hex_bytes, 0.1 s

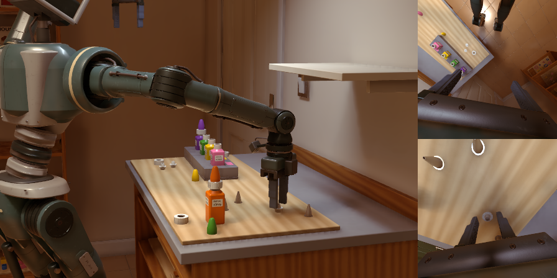R 180 419 1399, 0 100 0, 56 0 83, 40. L -279 -39 1989, 0 100 0, -77 0 64, 110. Base. Camera 1320, 0 18 98, 100 0 0

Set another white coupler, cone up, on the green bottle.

8017FD823800800800D31800800800800800800000800800800
